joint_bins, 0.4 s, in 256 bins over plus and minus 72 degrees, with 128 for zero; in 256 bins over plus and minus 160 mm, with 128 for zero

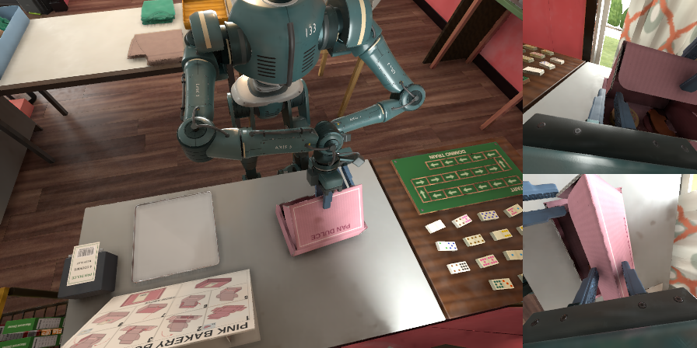R joints 86 15 -91 96 66 -85 -9, 493 7 174, 35 1 -94, 94 1 35, 40. L joints 48 39 -101 121 -38 -91 103, 449 124 116, 99 3 -17, 4 -100 1, 16. Torso joints 367. Base. Camera 729 -234 831, -48 12 -87, 26 97 -1

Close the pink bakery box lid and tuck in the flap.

128 128 128 128 128 128 128 90 128 141 125 137 127 132 131 38 129 128 128 128
